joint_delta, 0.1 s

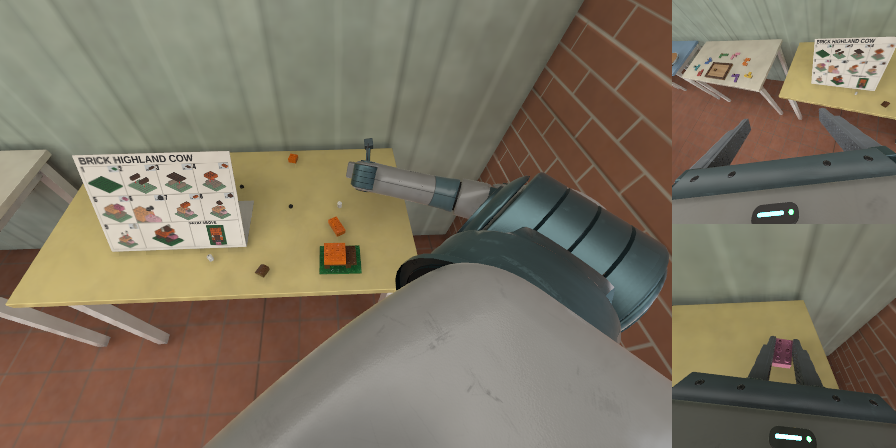R joints 4 52 -23 101 -1 -77 -91, 545 -631 83, 42 -64 -64, -84 -55 0, 30. L joints 92 82 -45 139 91 -95 -142, 462 397 594, 68 -3 -73, -24 -95 -18, 128. Torso joints 805. Base. Head -43 55. Camera 106 -49 780, 42 -39 -82, -68 -73 0

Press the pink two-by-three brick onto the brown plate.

R424569504588514569494470 L500499500499499500500500 B500500500 E501500
